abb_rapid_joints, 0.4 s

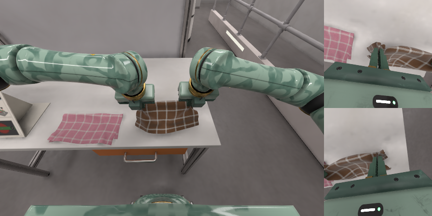R joints 86 33 -76 124 109 -126 129, 453 -108 979, 34 -1 -94, 0 -100 1, 3. L joints 102 29 -93 123 105 -108 130, 445 79 977, 34 1 -94, 2 -100 0, 4. Torso joints 296. Base. Head 0 52. Camera 157 0 1325, 62 0 -79, 0 -100 0
T_ROB_R: MoveAbsJ [85.6,33.0,-75.6,123.5,109.1,-126.3,128.9], vmax, fine, tool0;
T_ROB_R: g_MoveTo 2.7;
T_ROB_L: MoveAbsJ [101.7,28.9,-93.5,122.6,105.3,-107.7,129.8], vmax, fine, tool0;
T_ROB_L: g_MoveTo 4.1;
Set_torso [296.5];
Set_base [0.0,0.0,0.0];
Set_head [0.0,51.9];

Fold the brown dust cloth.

T_ROB_R: MoveAbsJ [79.0,29.9,-73.2,110.2,104.9,-123.0,116.1], vmax, fine, tool0;
T_ROB_R: g_MoveTo 5.7;
T_ROB_L: MoveAbsJ [94.5,27.6,-92.0,109.5,103.2,-103.2,116.3], vmax, fine, tool0;
T_ROB_L: g_MoveTo 3.3;
Set_base [0.2,-0.2,0.0];
